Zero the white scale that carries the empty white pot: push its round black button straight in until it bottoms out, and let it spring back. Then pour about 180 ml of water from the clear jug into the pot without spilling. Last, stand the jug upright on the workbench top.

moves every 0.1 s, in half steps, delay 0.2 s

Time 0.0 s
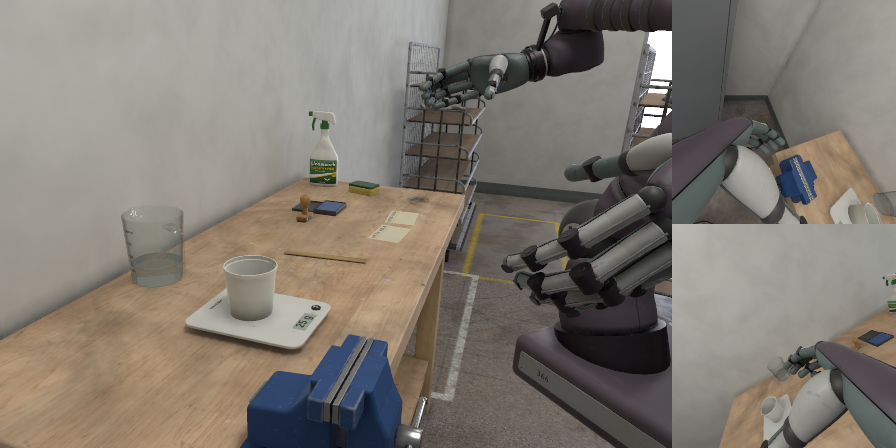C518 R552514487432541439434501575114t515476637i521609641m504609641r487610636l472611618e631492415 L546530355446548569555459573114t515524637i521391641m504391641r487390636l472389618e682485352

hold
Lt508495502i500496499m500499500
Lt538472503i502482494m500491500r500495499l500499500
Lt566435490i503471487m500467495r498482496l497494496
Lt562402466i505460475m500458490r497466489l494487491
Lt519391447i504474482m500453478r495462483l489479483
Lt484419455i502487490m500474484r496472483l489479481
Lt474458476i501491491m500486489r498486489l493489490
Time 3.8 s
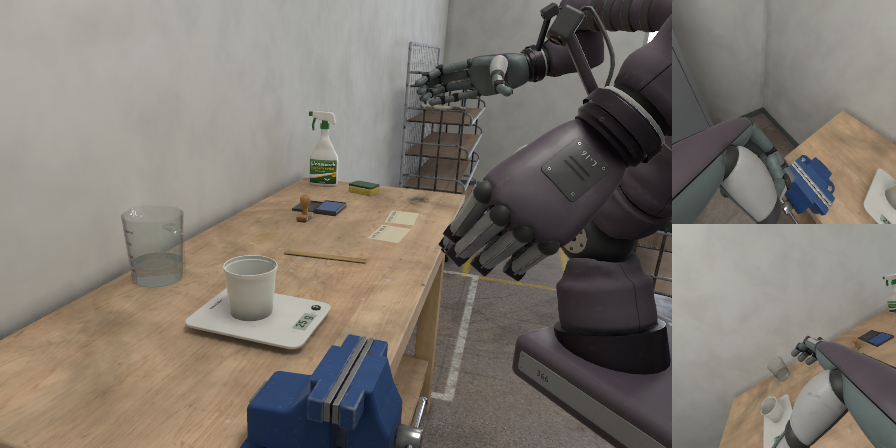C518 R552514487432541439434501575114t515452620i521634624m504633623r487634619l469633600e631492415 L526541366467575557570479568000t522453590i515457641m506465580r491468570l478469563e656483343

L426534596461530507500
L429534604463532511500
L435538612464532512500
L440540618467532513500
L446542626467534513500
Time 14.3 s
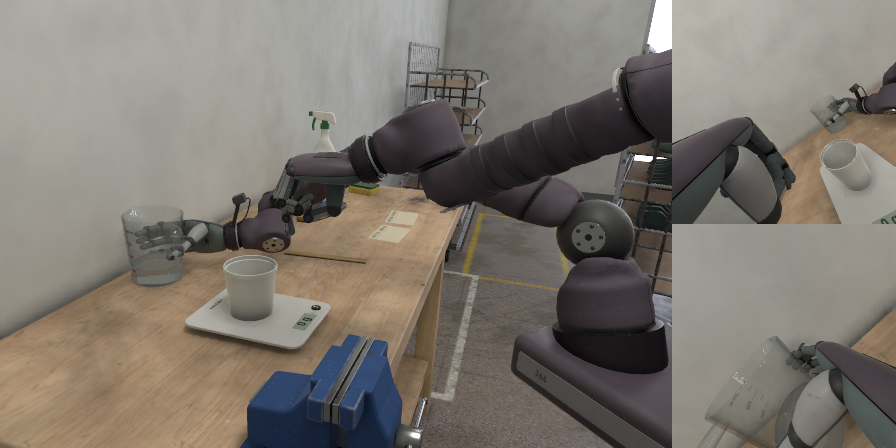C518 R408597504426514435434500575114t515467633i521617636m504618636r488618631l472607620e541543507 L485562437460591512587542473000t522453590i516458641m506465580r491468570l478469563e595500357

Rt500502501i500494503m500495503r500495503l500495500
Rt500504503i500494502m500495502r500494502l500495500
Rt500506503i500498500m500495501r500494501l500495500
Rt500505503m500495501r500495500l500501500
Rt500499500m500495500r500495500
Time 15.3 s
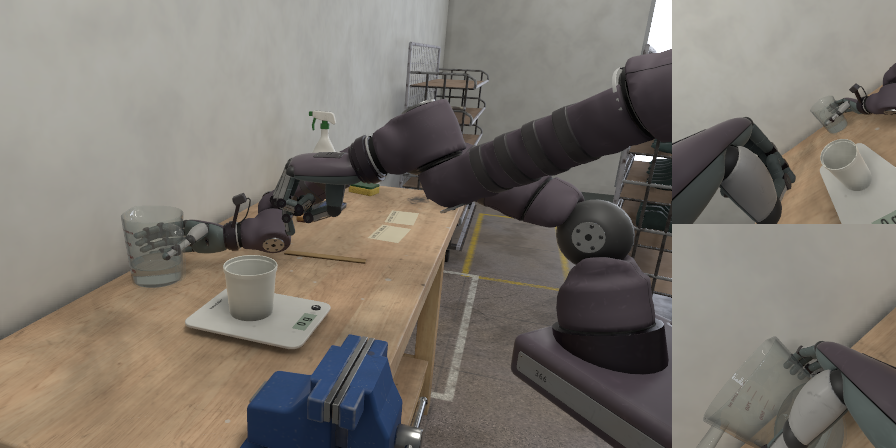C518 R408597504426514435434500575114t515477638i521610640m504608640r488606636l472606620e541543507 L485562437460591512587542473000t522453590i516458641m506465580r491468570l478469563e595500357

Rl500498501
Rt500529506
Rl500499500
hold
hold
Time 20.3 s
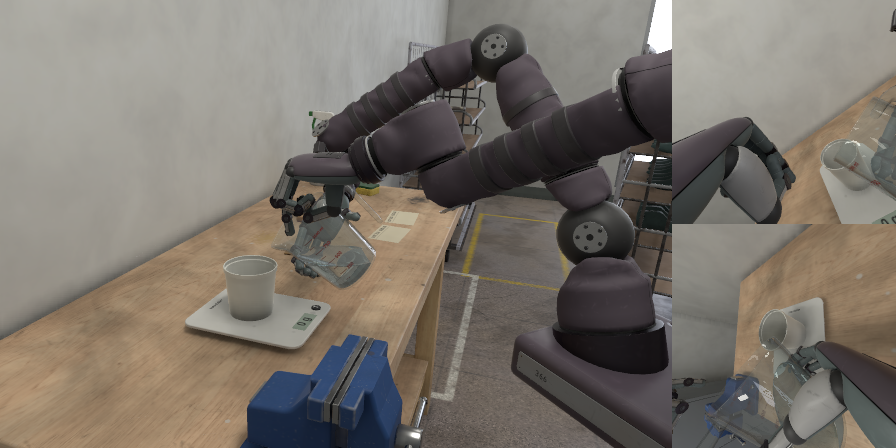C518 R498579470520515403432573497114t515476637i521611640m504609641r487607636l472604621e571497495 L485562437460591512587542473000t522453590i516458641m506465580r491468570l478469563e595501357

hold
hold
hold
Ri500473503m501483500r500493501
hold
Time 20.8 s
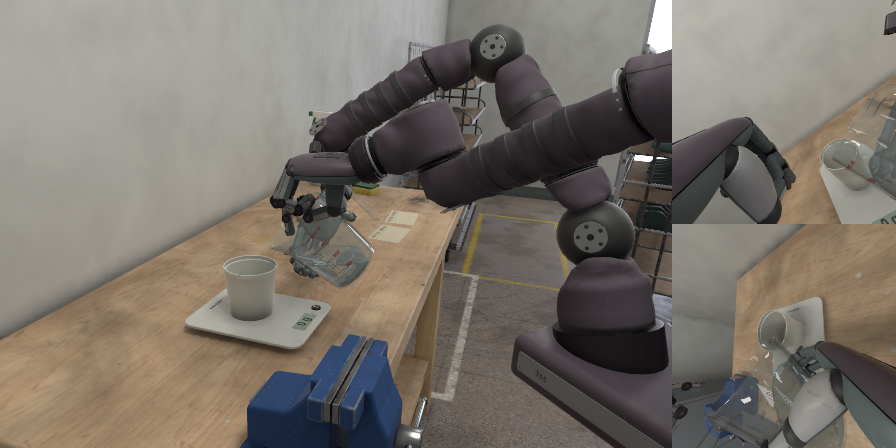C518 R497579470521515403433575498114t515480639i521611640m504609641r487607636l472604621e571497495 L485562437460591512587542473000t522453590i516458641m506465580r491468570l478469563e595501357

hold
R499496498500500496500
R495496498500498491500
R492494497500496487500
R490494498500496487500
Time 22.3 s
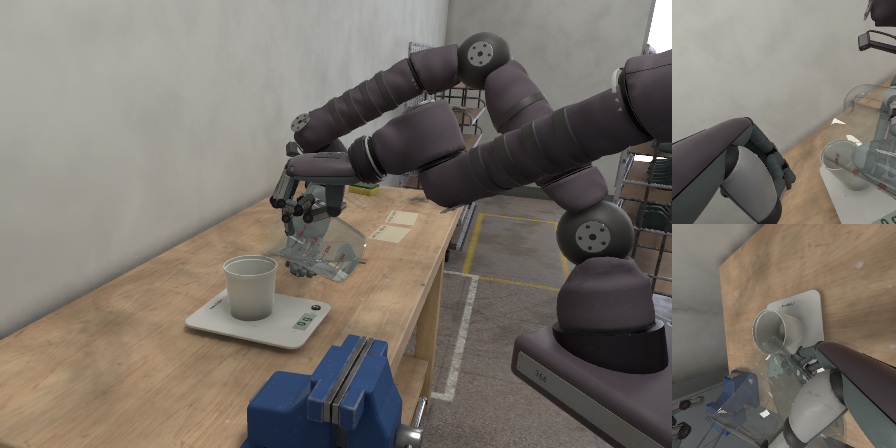C518 R493578469526512404448586496114t515479639i521610640m504608641r487606636l472604621e565501495 L485562437460591512587542473000t522453590i516458641m506465580r491468570l478469563e595501357

R499494498501500493500
R499492498503500492500t500526507i500474503m500485500r500494501
R499492498503500492500
R499492498503500492500
R499492498501500493500
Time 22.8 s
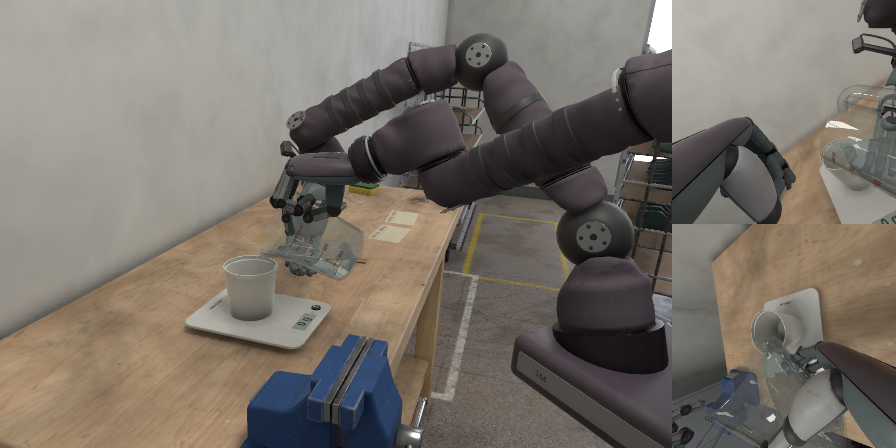C518 R492577469527511404453588497114t515476638i521610640m504608641r487606636l472604621e564501494 L485562437460591512587542473000t522453590i516458641m506465580r491468570l478469563e595501357

R499492498501500493500
R499492498501500493500
R499492498502500490500
R499492498
R499492498501500493500
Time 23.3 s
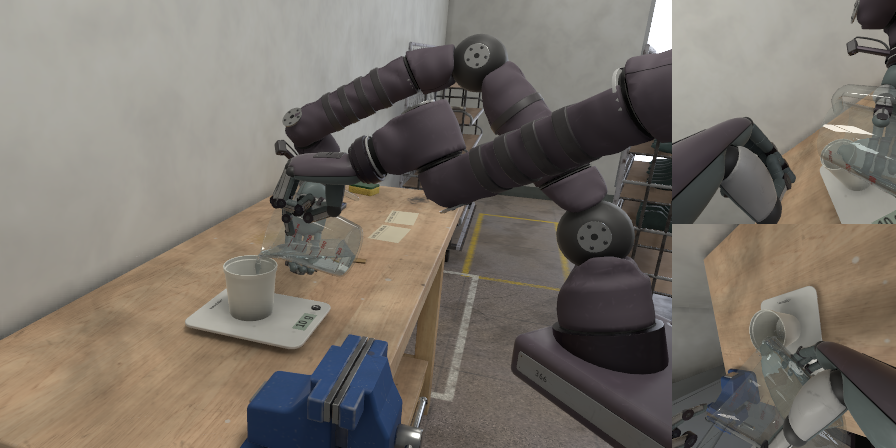C518 R491576469527511404458591499114t515476638i521611640m504609641r487606636l472604621e563501494 L485562437460591512587542473000t522453590i516458641m506465580r491468570l478469563e595501357

R499492498501500493500
R499492498502500490500
R499492498502500490500
R499490498503500492500
R499490498501500493500
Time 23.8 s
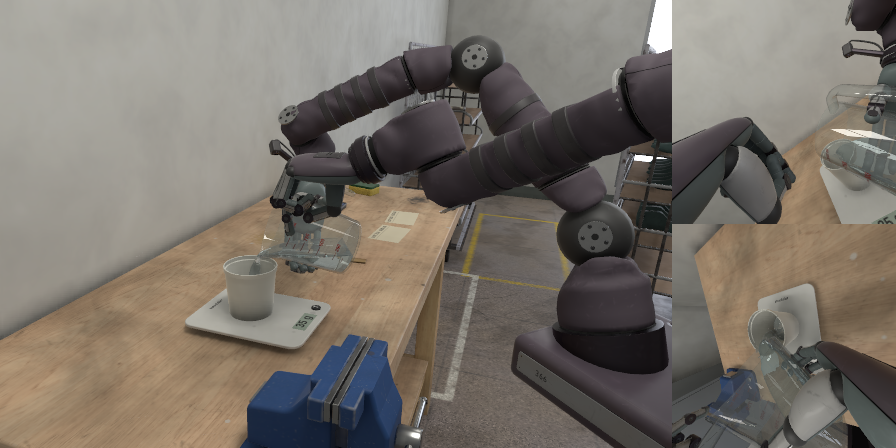C518 R490575469528510404464593499114t515476638i521611640m504609641r487606636l472604621e562502493 L485562437460591512587542473000t522453590i516458641m506465580r491468570l478469563e595501357

R501490497501500493500
R499490498501500493500
R499490498501500493500
hold
R502494499501498497500
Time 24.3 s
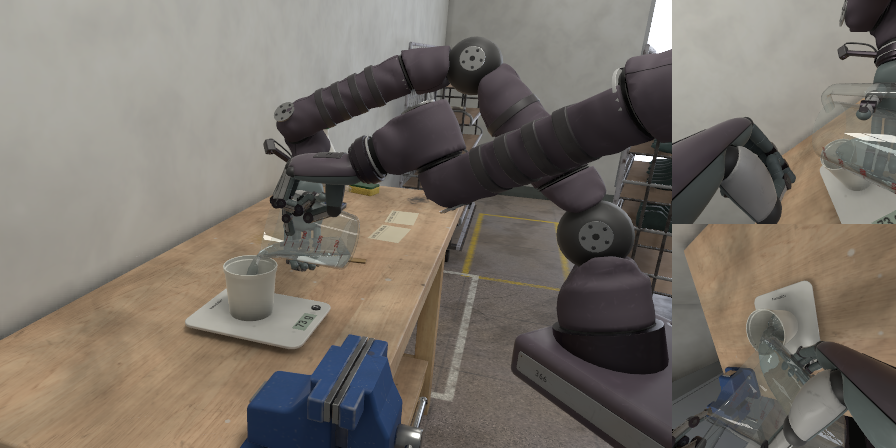C518 R489574468528510405469595500114t515476638i521611640m504608641r487606636l472604621e561503493 L485562437460591512587542473000t522453590i516458641m506465580r491468570l478469563e595501357

R504496498
hold
Rt500525507
hold
hold
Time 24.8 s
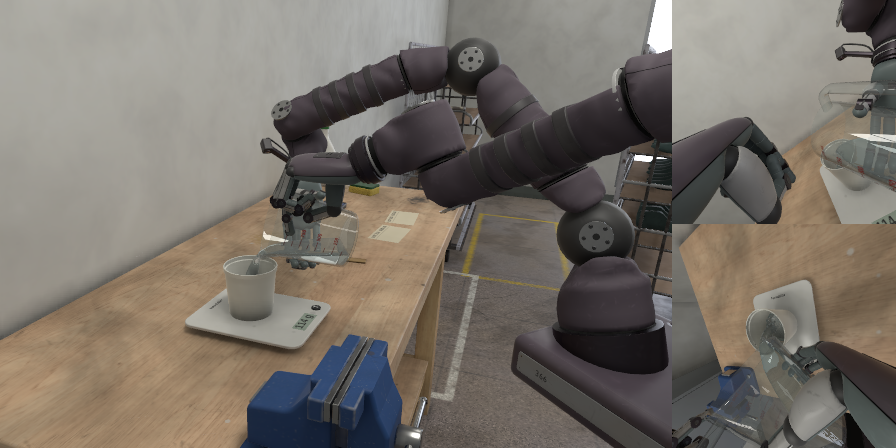C518 R489573468529510405471596501114t515476638i521610640m504608641r487606636l472604621e560503493 L485562437460591512587542473000t522453590i516458641m506465580r491468570l478469563e595501357

hold
R502496499
hold
R502496499501500497500
hold
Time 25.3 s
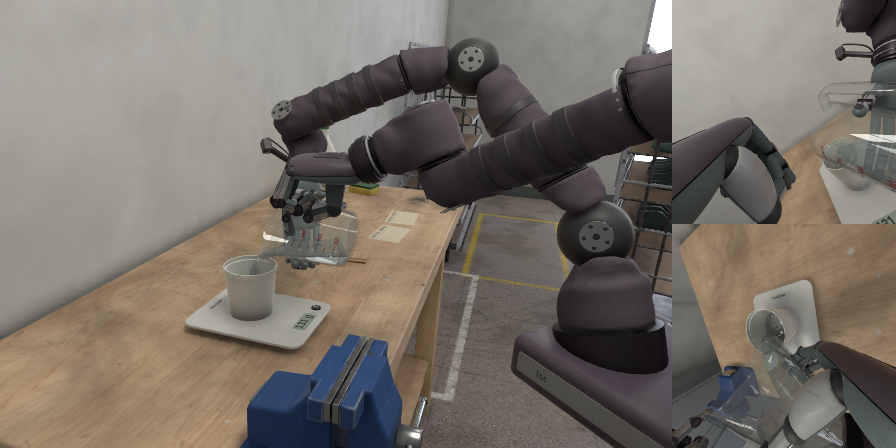C518 R489573468529510405471596501114t515475637i521610640m504608641r487606636l472604621e560503493 L485562437460591512587542473000t522453590i516458641m506465580r491468570l478469563e595501357

hold
hold
hold
hold
hold
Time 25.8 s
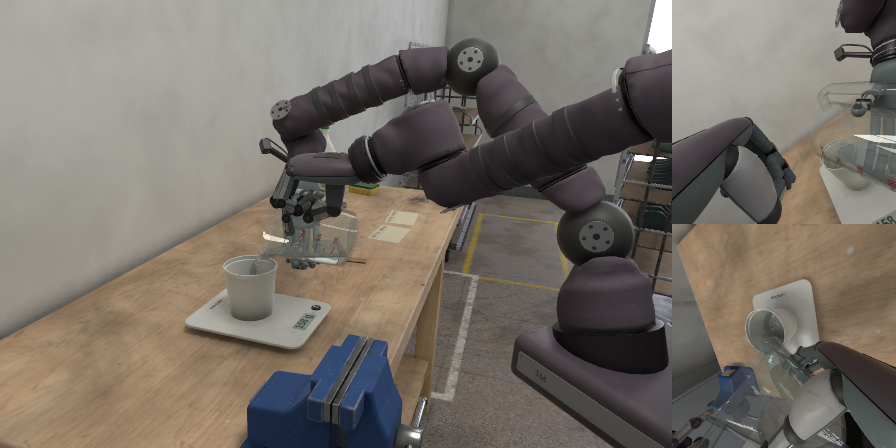C518 R489573468529510405473596501114t515475637i521610640m504608641r487606636l472604621e560503493 L485562437460591512587542473000t522453590i516458641m506465580r491468570l478469563e595501357

hold
R504498498499500503500
R506500499499500507500
R509504500499500512500
R512510501496502520500
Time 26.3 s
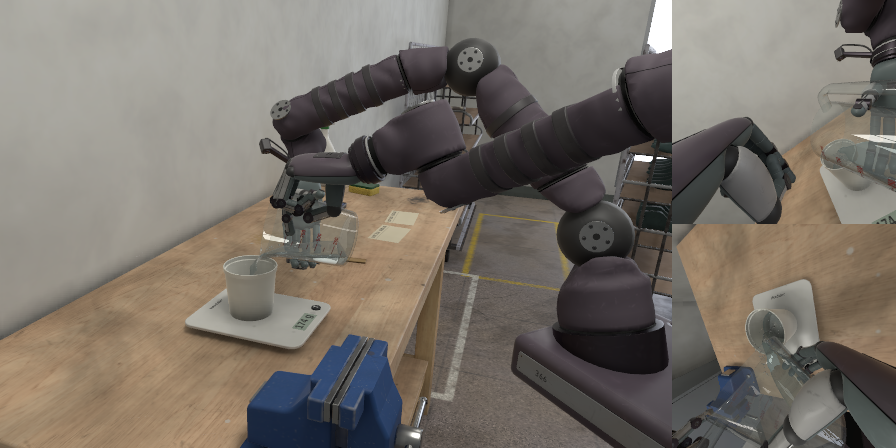C518 R489573468529510405472596501114t515475637i521610640m504608641r487606636l472604621e560503493 L485562437460591512587542473000t522453590i516458641m506465580r491468570l478469563e595501357

R516514501494500529500
R520516504494500534500
R524516504494500538500
R529514504494500538500
R533512504494502538500
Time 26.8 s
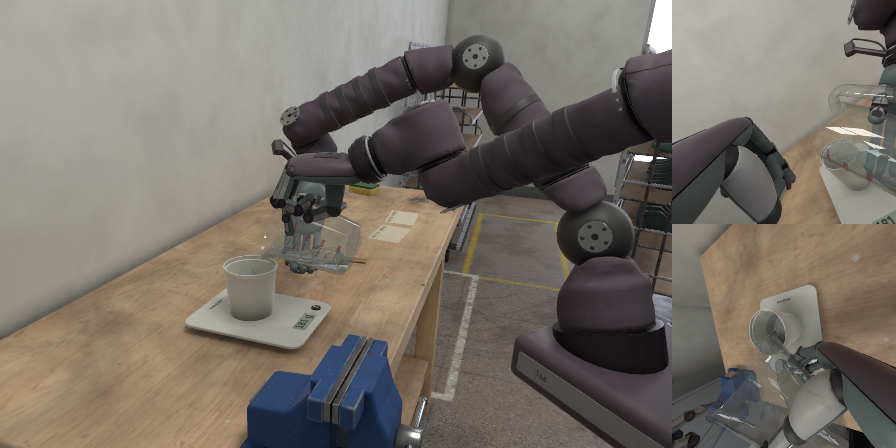C518 R491576469528511405458591498114t515475637i521610640m504608641r487606636l472604621e563502494 L485562437460591512587542473000t522453590i516458641m506465580r491468570l478469563e595501357

R536508507493502536500
R538506506493500536500
R538504506494500538500
R538504506492500539500
R536502507492500539500
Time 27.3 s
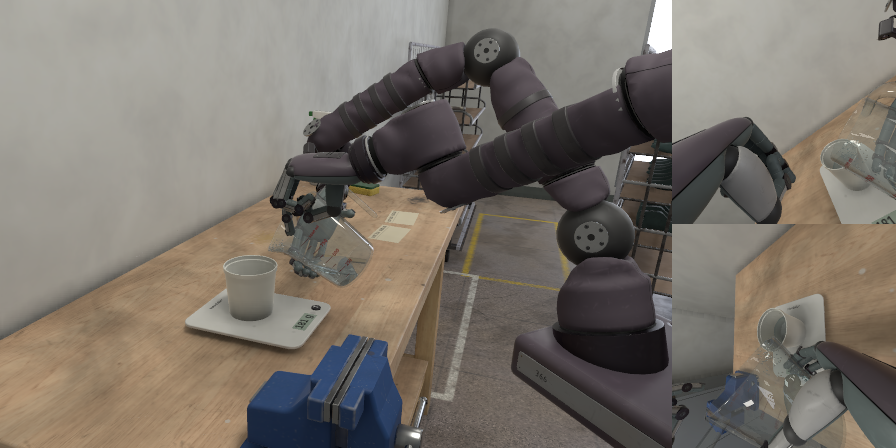C518 R497579470524513404434575494114t515475637i521610640m504608641r487606636l472604621e569499495 L485562437460591512587542473000t522453590i516458641m506465580r491468570l478469563e595501357

R535502508493500536500
R527502516493502536500e514504520
R517502523495506537500
R505500535495508537500
R493500543495512537500
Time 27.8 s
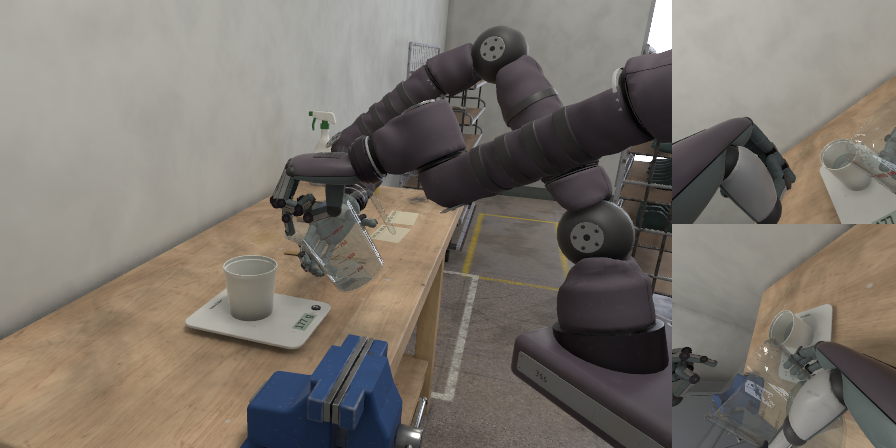C518 R504580472520514403416554490114t515475637i521610640m504608641r487606636l472604621e573498497 L485562437460591512587542473000t522453590i516458641m506465580r491468570l478469563e595501357

R484498551496514535500
R476498558496516535500
R470498563498518534500
R462498566498520534500t499525507i499473503r501495501
R453498566497522532500
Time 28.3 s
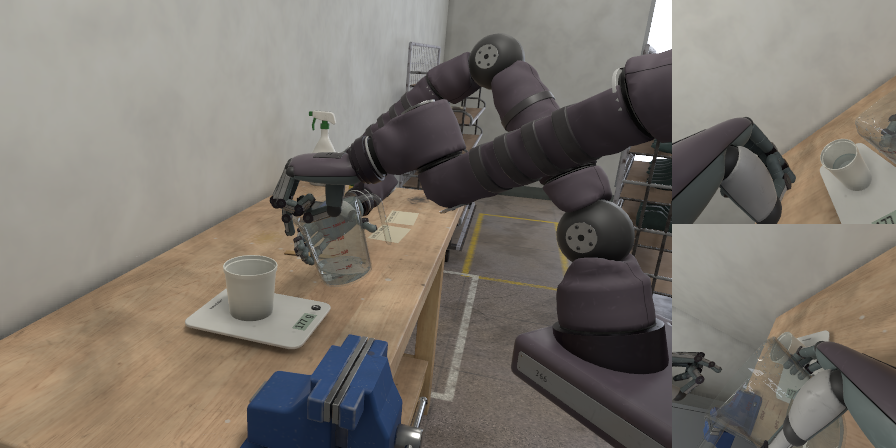C518 R501581481508515401404529497114t515475637i521610640m503608641r487606636l472604621e573501503 L485562437460591512587542473000t522453590i516458641m506465580r491468570l478469563e595501357

R443498566498526529500
R424498564498528525500
R409498560500532518500
R394498552499534512500
R384498541499534507500t501525507
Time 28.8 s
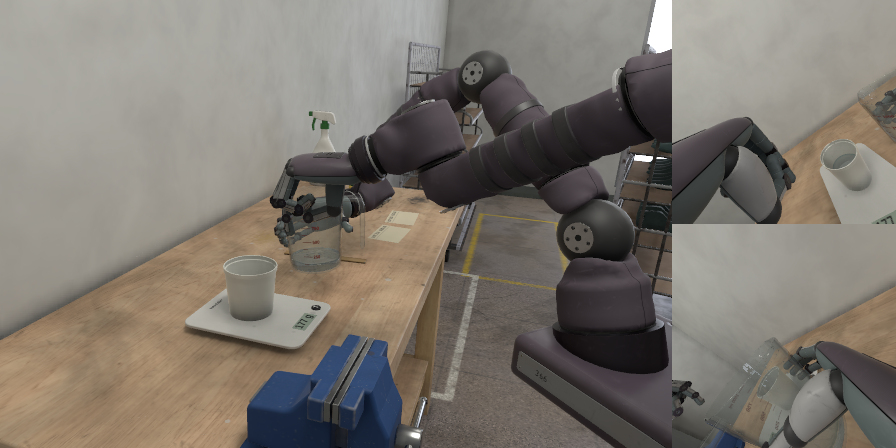C518 R489581495488514402401507513114t514475637i520609640m503608641r487606636l472604621e570509510 L485562437460591512587542473000t522453590i516458641m506465580r491468570l478469563e595501357

R377500529499536503500
R372502518500536500500
R371504507502536499500
R369506499502536499500
R370508495502536499500
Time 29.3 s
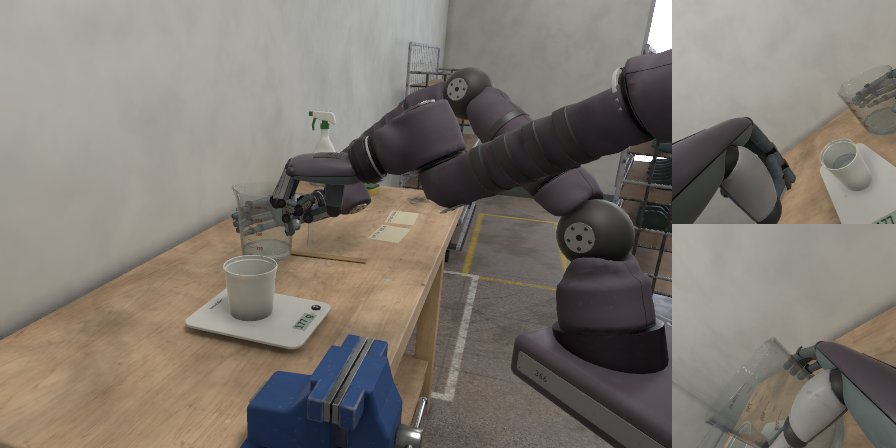C518 R463582505464512407407501536114t514475637i520609640m503608641r487606637l472604621e564516513 L485562437460591512587542473000t522453590i516458641m506465580r491468570l478469563e595501357

R370508490502536499500t502525507
R371508488502536499500
R370508486502536499500
R374508486502534499500
R383508486502532499500
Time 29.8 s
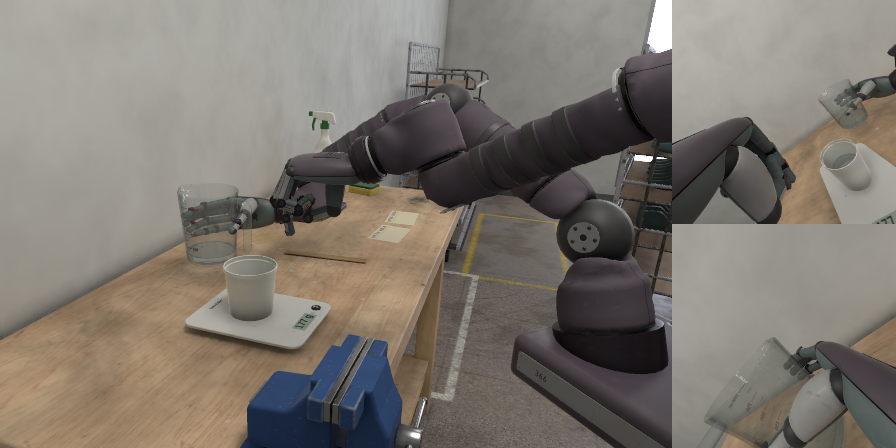C518 R434584505443513419419501558114t515475637i520609640m503608641r487606637l472604621e554524511 L485562437460591512587542473000t522453590i516458641m506465580r491468570l478469563e595500357

R408504488500526500500
R434502491500520500500
R464498495
hold
hold
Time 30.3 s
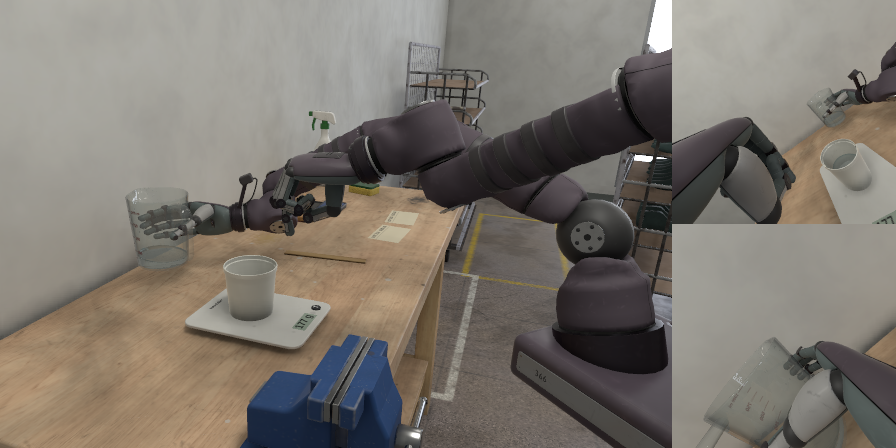C518 R410587504427514433432500573114t515475637i520609640m503607641r487605637l472604621e544535507 L485562437460591512587542473000t522453590i516458641m506465580r491468570l478469563e595500357

R501494497
hold
hold
R504506498
R504518500498500501500
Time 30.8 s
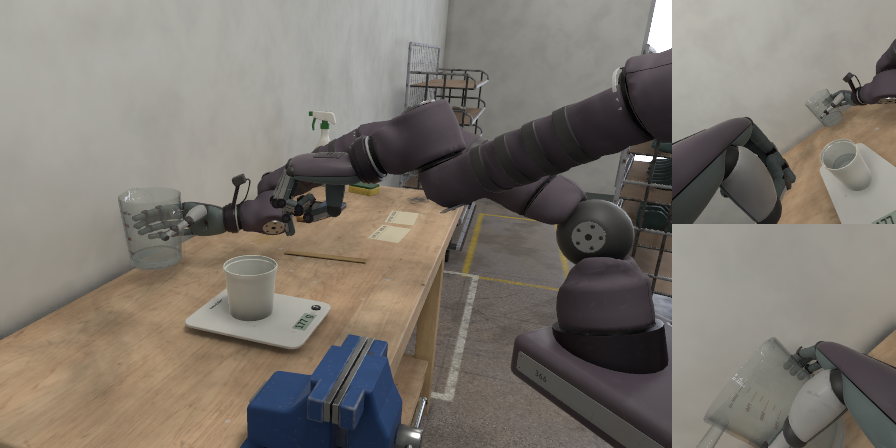C518 R408587504426514434434500575114t515475637i520609640m503607641r487605637l472604621e543536507 L485562437460591512587542473000t522453590i516458641m506465580r491468570l478469563e595500357

R504532500
R504536503497500504500
R503532501
R504528500
R504518498
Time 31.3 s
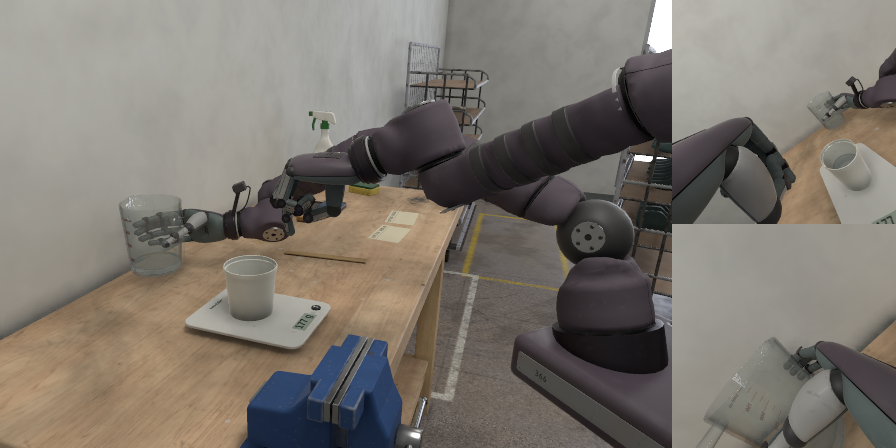C518 R408591504426513434434501575114t515475637i520609640m503607641r487605637l472604621e542539507 L485562437460591512587542473000t522453590i516458641m506465580r491468570l478469563e595500357

R504516498t500519506i500481503m501490500r500497500
Rt500506502i500494501m500497500r500499500
Rt500499500i500501500m500501500r500501500
Rt500499499i500503498m500503499r500503500l500499501
Rt501500499r500503500l500500501
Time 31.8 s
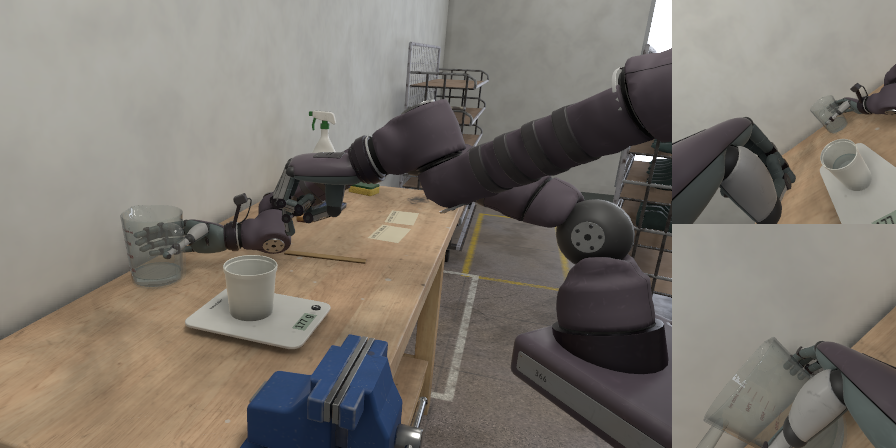C518 R408597504426512434434500575114t515473636i520610640m503608641r487606636l472604621e541544508 L485562437460591512587542473000t522453590i516458641m506465580r491468570l478469563e595500357

Ri500501499m500501499l500501500
Rm500500499l500503498
Rt501502501
Ri500498500l500503498
Rt500501500
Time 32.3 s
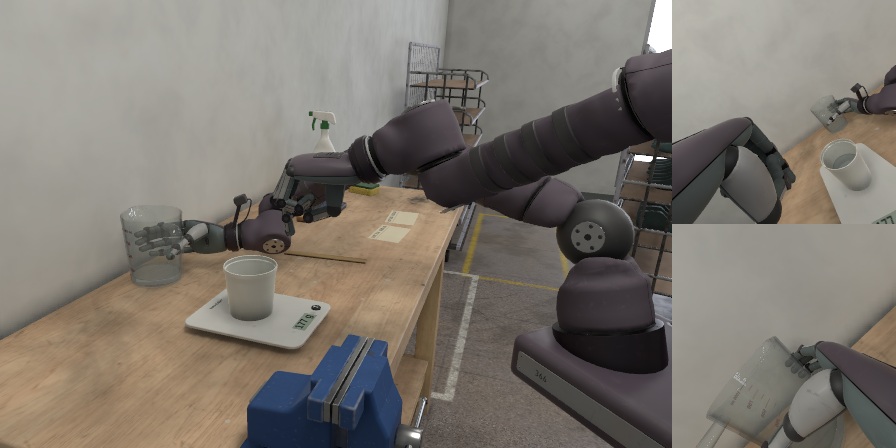C518 R408597504426512434434500575114t514469633i520615638m503612640r487610636l472604622e541544508 L485562437460591512587542473000t522453590i516458641m506465580r491468570l478469563e595500357

Rt500500499m500499500
Rt500499499l499504498
Rt500497500i501498501m501498500r500501499l499507497
Rt501497498i500492502m501496500r500498500l500506497
Rt501508504i500487503m501493501
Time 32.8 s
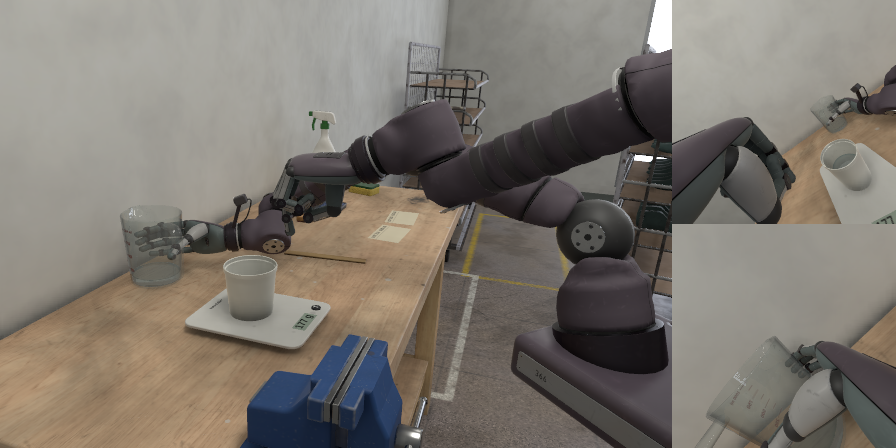C518 R408597504426512434434500575114t514466631i520614638m503612639r487610636l472604622e541544508 L485562437460591512587542473000t522453590i516458641m506465580r491468570l478469563e595500357

Rt500510504i500486502m500493501l500502499
Rt500511505i500490502
Rt500512506i500488502m500494500
Rt501514507i500486503m500493501r500499500l500498501
Rl500498501
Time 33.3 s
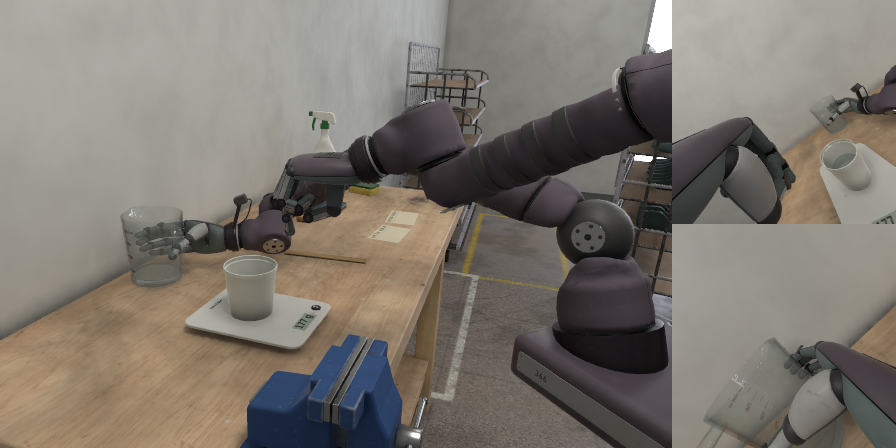C518 R408597504426512434434500575114t514465630i521610639m504609640r487608636l472609619e541544508 L485562437460591512587542473000t522453590i516458641m506465580r491468570l478469563e595500357

hold
hold
R507496510t500510505i500487502l500501499
R514496525t500508504i500489502m500494501
R528496542t500506503i500490502
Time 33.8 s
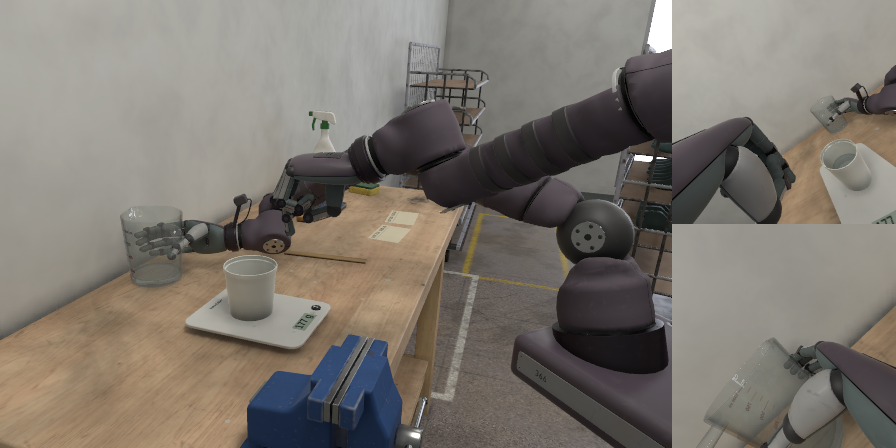C518 R408597504426512434434500575114t515466632i521610640m504609640r487607636l472607620e541544508 L485562437460591512587542473000t522453590i516458641m506465580r491468570l478469563e595500357

R542496553t500505502m500495500l500501500
R553496557i500491501m500496500r500499500
R559496556i500492501
R562498553i500493501m500497500l500501499
R561492551l500499500
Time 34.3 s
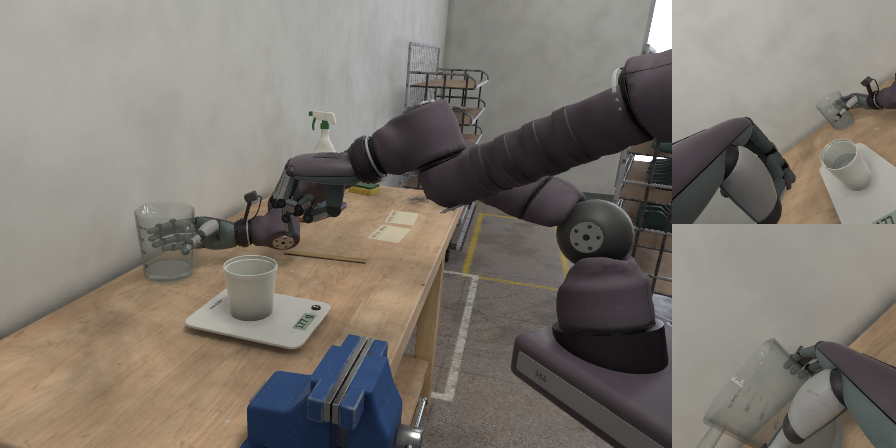C518 R413597512426512434434500575114t514464630i521610640m504608640r487607636l472609619e544542511 L485562437460591512587542473000t522453590i516458641m506465580r491468570l478469563e595500357

R554472545t501508504l500499501
R547444540t501509505i500491502m500496500l500502499
R538416529r500497500
R530402521t502510505
R522414514
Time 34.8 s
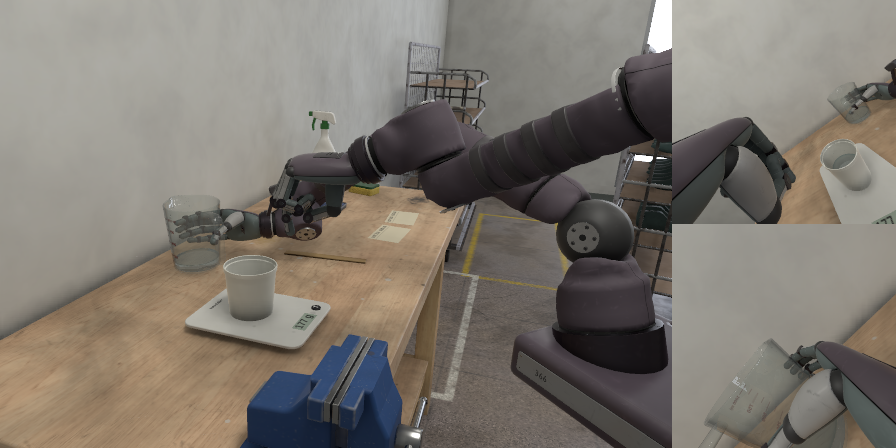C518 R425594523426512434434501575114t514464630i521610639m504609640r487607636l472607620e551535515 L485562437460591512587542473000t522453590i516458641m506465580r491468570l478469563e595500357

R515434508
R509464505
hold
hold
Rt500509505i500492501
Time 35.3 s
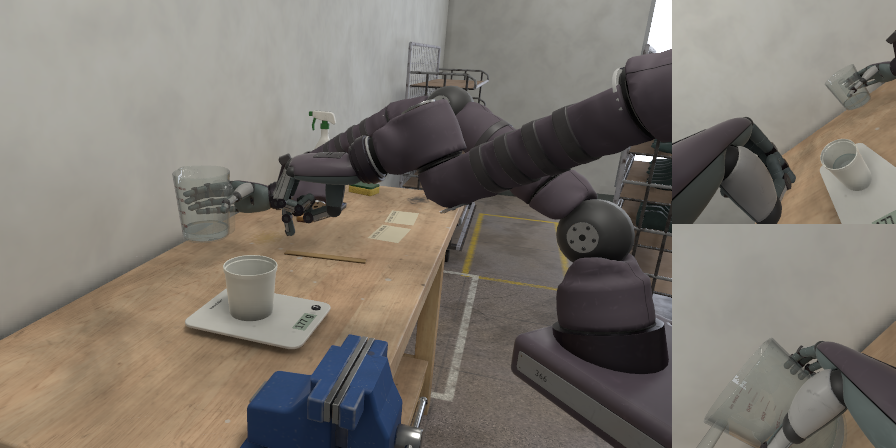C518 R429579526426512434434501575114t515464629i521611640m504609640r487606636l472609619e556524513 L485562437460591512587542473000t522453590i516458641m506465580r491468570l478469563e595500357

R504494498t500513507i500489501m501494500
Rt500514508i500488502
Rt500515507r501497501
R504498498t500516508i500486503m500492501r501496501
R504508498r501495501
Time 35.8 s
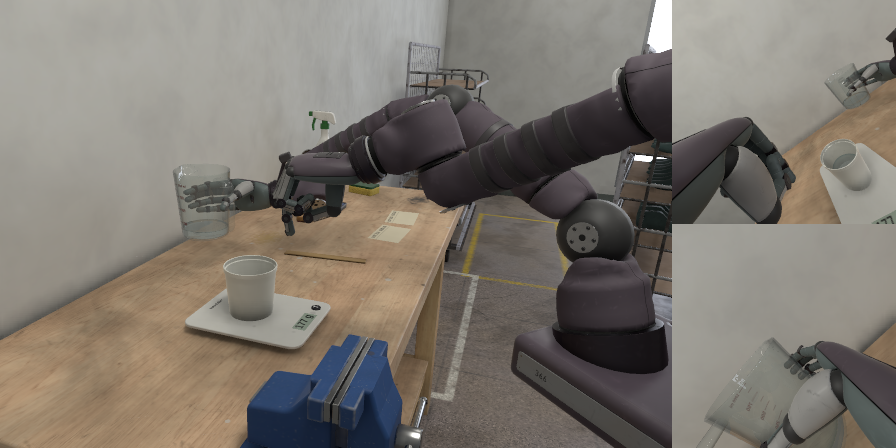C518 R429578526426512434434501575114t515466631i520611639m504609640r487606636l472609619e556524513 L485562437460591512587542473000t522453590i516458641m506465580r491468570l478469563e595500357

R504522498498500501500r500496501
R502540499t500513506i500486502
R503556501497500504500t500510504i500487502m501493500
R503564501495500504500t500508503i500489501m501494500
R503562501t500508504i500491502m501495500r501498500
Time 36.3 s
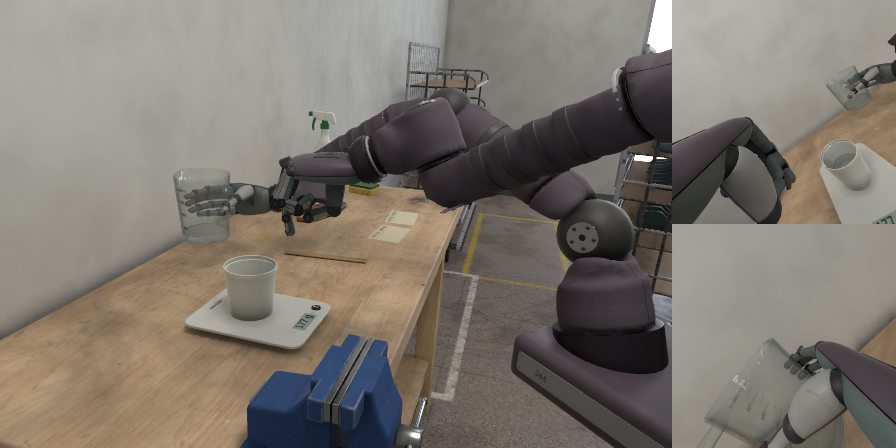C518 R429581526426512434434501575114t515468632i520611640m504609640r487606636l472609619e556526514 L485562437460591512587542473000t522453590i516458641m506465580r491468570l478469563e595500357

R504548500i500492501m500496500
R504534498
R504524498
R502518499t502506503i500494501m500497500r500498500
R502512499t500502501i500498501m500499500r500499500
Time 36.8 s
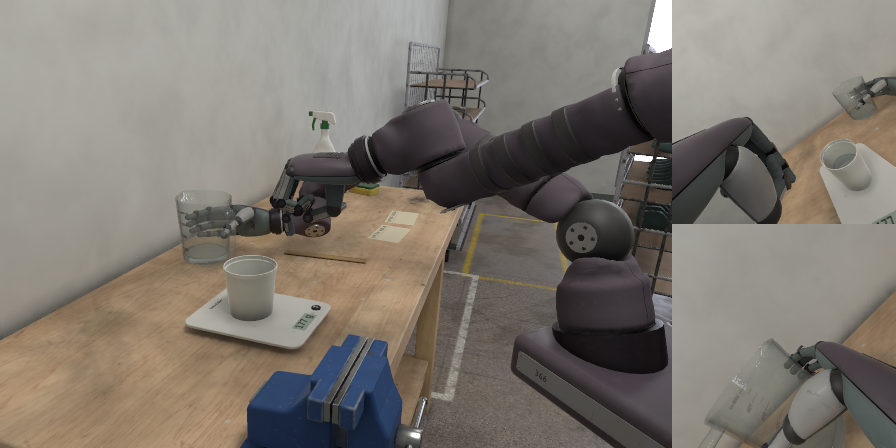C518 R429594527425509434434501575114t514466631i520610639m504609640r488606636l472609619e553535517 L485562437460591512587542473000t522453590i516458641m506465580r491468570l478469563e595500357

Rt500500499i500501500m500501500r500501500l500501500
Ri500503498m500503499r500504500l500503499
Rt500501500i500504497m500504498r500505499l500504498
hold
Rt500501501m500502499l500502499
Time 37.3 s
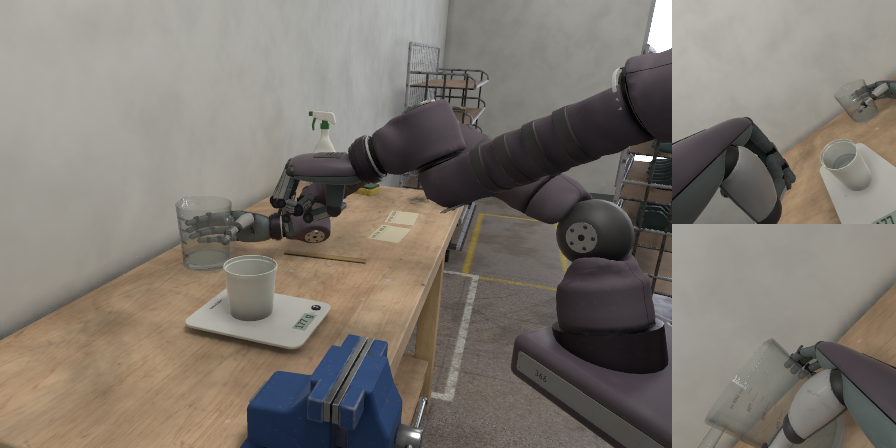C518 R429597527425509434434501575114t514464629i520613639m504611639r487608636l472609619e552537517 L485562437460591512587542473000t522453590i516458641m506465580r491468570l478469563e595500357

Rt500501501
Rt500499499i500503498m500503499r500503499l500502499
Rt501492494i500510493m500514491r500515490l499509494
Rt503491494i500510493m500511492r500514490l498515489
Rt501494496i500508495m500509493
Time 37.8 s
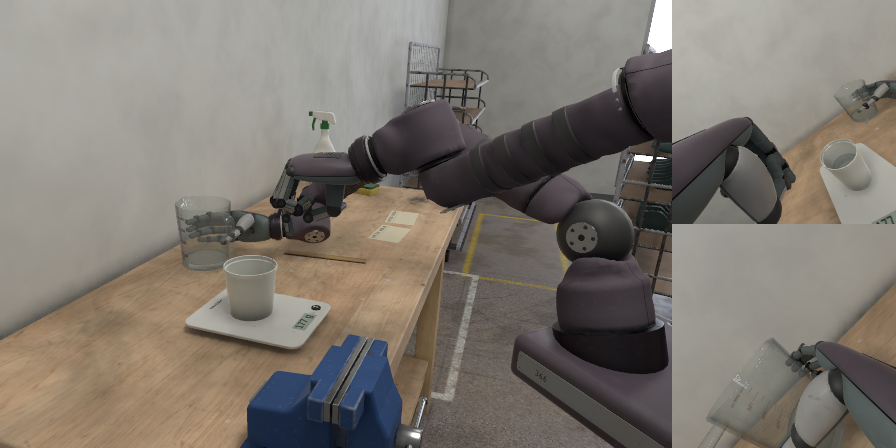C518 R429596526425509434434501575114t514466631i520616636m504614638r487612635l472613617e552537517 L485562437460591512587542473000t522453590i516458641m506465580r491468570l478469563e595501357

Rt501497498r500504497
Rt500498499
R503496501
R501496502t499498499
R499496503t499499499
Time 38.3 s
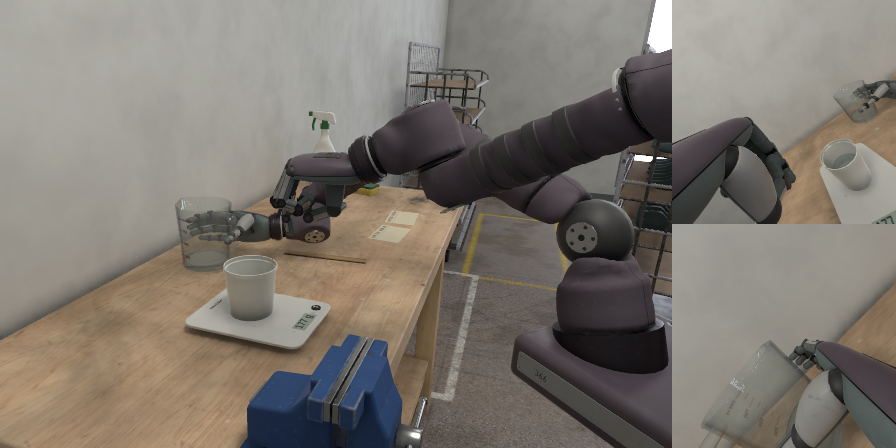C518 R429597526425509434434501575114t516458626i520627629m504627629r487627625l470628606e552537517 L485562437460591512587542473000t522453590i516458641m506465580r491468570l478469563e595501357

R499498503t499500500
R500498504t500502501
hold
R501496502
hold
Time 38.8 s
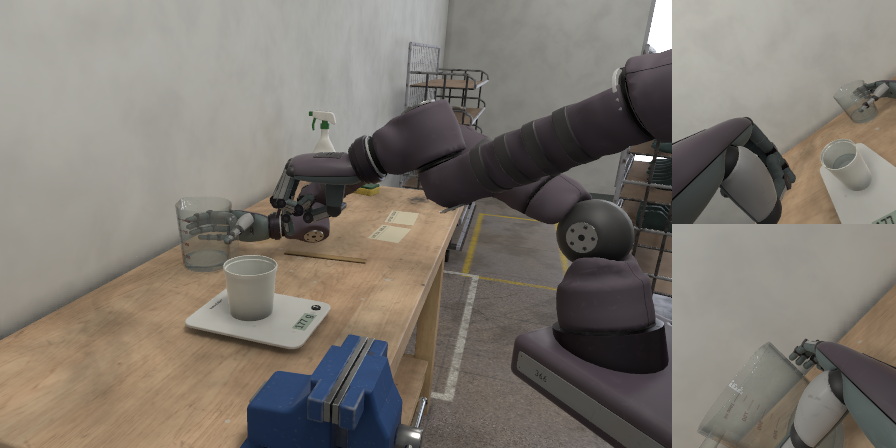C518 R428597527425509434434501575114t515457626i520627629m504627629r487627625l470628606e552538517 L485562437460591512587542473000t522453590i516458641m506465580r491468570l478469563e595500357

Rt500499500
hold
hold
R509498509
R519498522
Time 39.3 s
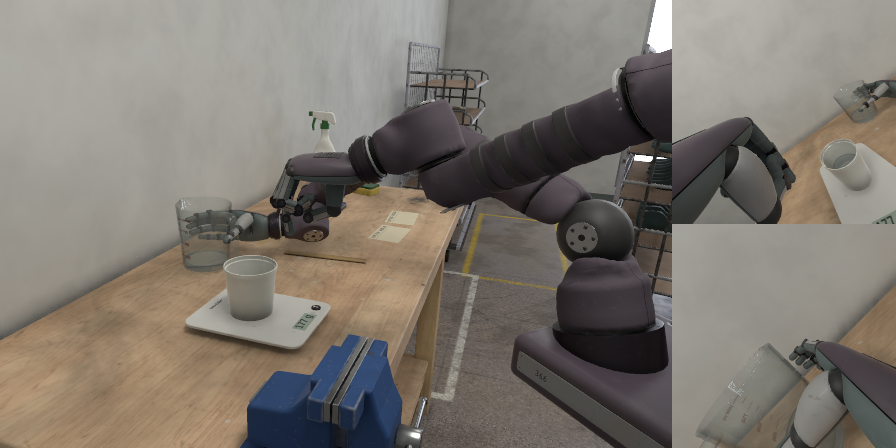C518 R428596528425509434434501575114t515458626i520627629m504627629r487627625l470628606e552538517 L485562437460591512587542473000t522453590i516458641m506465580r491468570l478469563e595501357

R537498538
R551496549
R565496558
R573492563
R570470560
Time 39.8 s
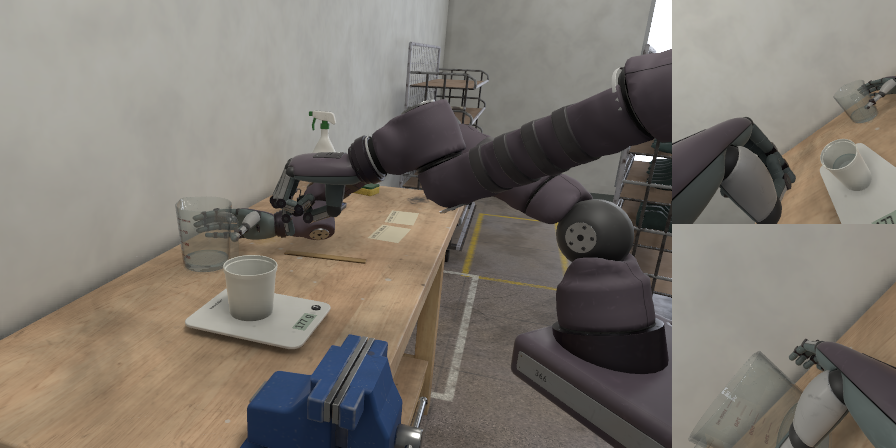C518 R433597533425509434434501575114t515458626i520627629m504627629r487627625l470628606e554537519 L485562437460591512587542473000t522453590i516458641m506465580r491468570l478469563e595500357

R564446552
R550418541
R539408531
R527416520
R519438513
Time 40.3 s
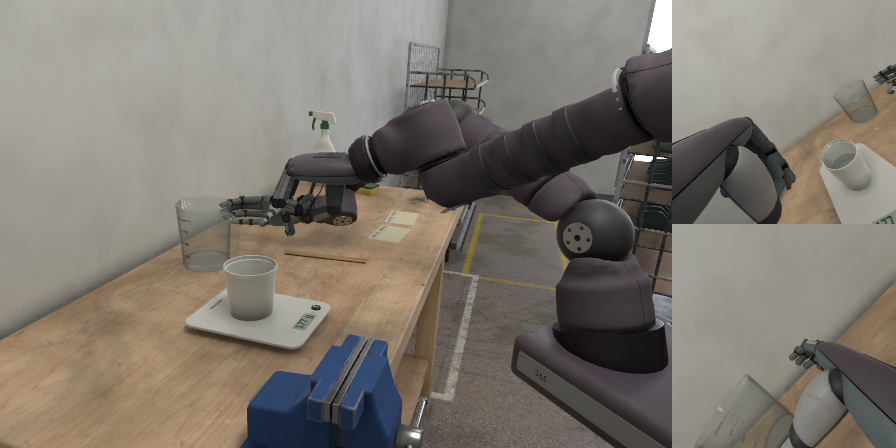C518 R446590545425509434434501575114t515458626i520627629m504627629r487627625l470628606e561530521 L485562437460591512587542473000t522453590i516458641m506465580r491468570l478469563e595501357

R512462507
hold
hold
hold
hold
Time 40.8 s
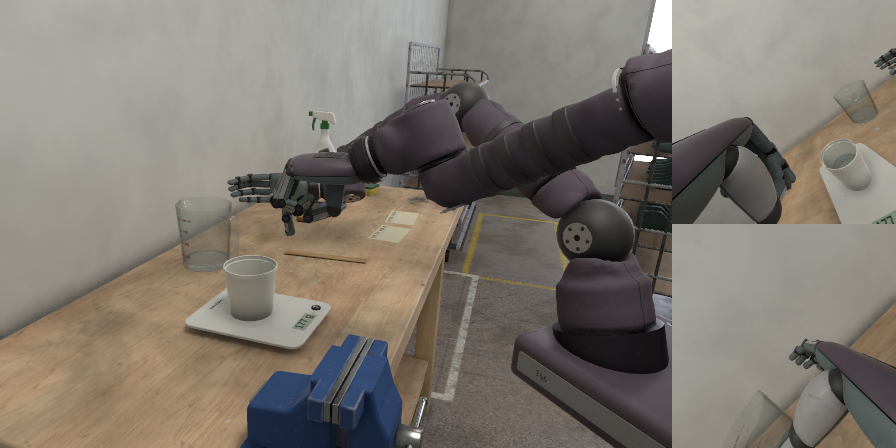C518 R450578548425509434434501575114t515458626i520627629m504627629r487627625l470628606e565523519 L485562437460591512587542473000t522453590i516458641m506465580r491468570l478469563e595501357

hold
hold
hold
hold
hold
